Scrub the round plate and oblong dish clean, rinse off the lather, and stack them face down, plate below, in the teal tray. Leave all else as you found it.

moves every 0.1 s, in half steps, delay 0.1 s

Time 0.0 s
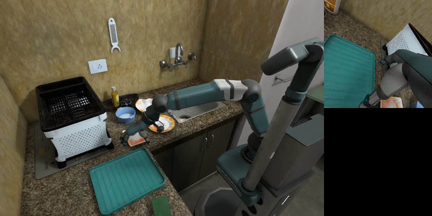C535 R469650389500600499400500492096t515488623i521606624m504606625e585588404

hold
R500496500
R500490500e500490500
R500478500e500476500
R500468500e500464500
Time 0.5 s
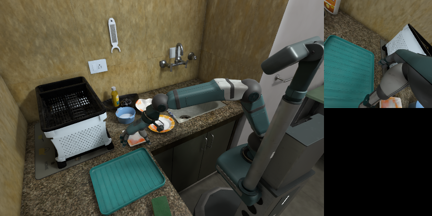C535 R469648389500600499400500492096t515488623i521606624m504606625e585587404

R500458500e500458500
R502450501e502456501
R502444501e503456500
R500450500e500458500
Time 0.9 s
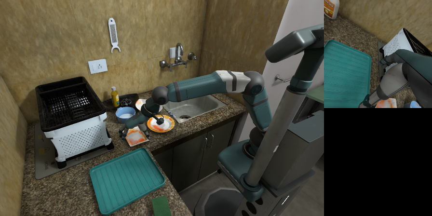C535 R469639389500600499400500492096t515488623i521606624m504606625e585579404

R500456500e500458500
R500458500e500458500
R500460500e500458500
R500458500e500458500
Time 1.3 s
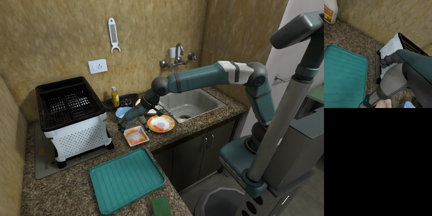C535 R469629389500600499400500492096t515488623i521606624m504606625e585570404

R500458500e500458500
R500458500e500458500
R502458501e500458500
R500460500e500458500
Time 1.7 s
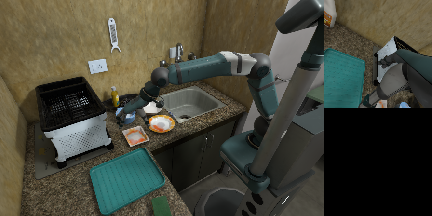C535 R469620389500600499400500492096t515488623i521606624m504606625e585561404

R500460500e500458500
R501460498e500458500
R503456500e500458500
R502458501e500458500
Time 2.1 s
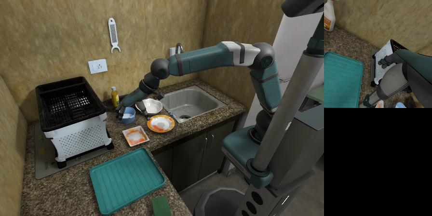C535 R469611389500600499400500492096t515488623i521606624m504606625e585552404

R500458500e500458500
R500460500e500458500
R500458500e500458500
R500462500e500458500
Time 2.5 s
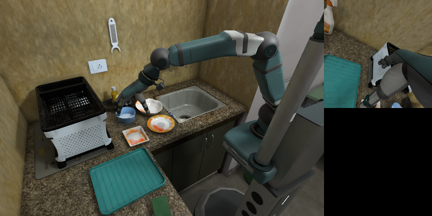C535 R469602389500600499400500492096t515488623i521606624m504606625e585543404

R500472500e498460499
R500484500e500474500
hold
hold
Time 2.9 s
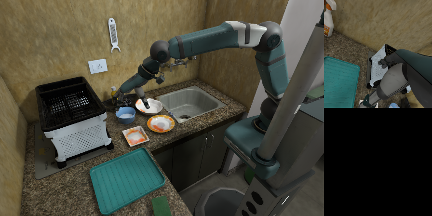C535 R469597389500600499400500492096t515488623i521606624m504606625e585535404

hold
hold
hold
B499500502
B493500513
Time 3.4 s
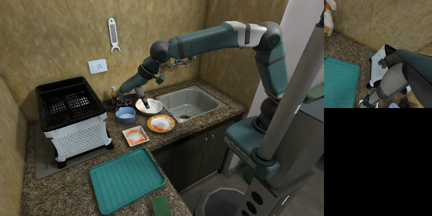C535 R469597389500600499400500492096t515488623i521606624m504606625e585536404

B484500531
R503498492 B475499548
B470498559
B468498563
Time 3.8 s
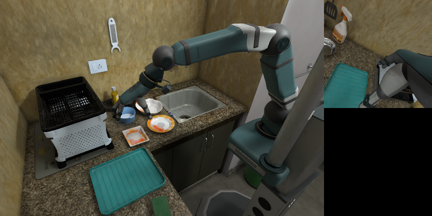C535 R474597365500600499402500481096t515488623i521606624m504606625e587536395

B470498557
B476499546
B484499531
R498500504
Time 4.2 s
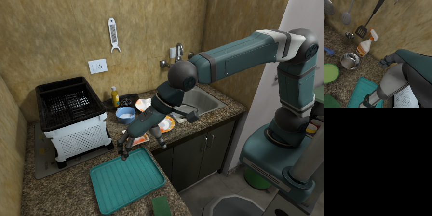C535 R487597331500600499406500466096t515488623i521606624m504606625e594536377

R498500507
hold
hold
R502498496
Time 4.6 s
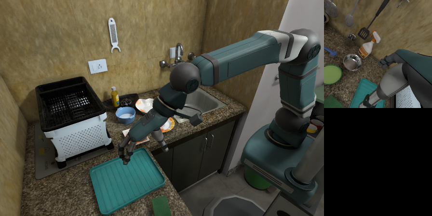C535 R487597330500600499406500466096t515488623i521606624m504606625e595536375

hold
hold
hold
hold
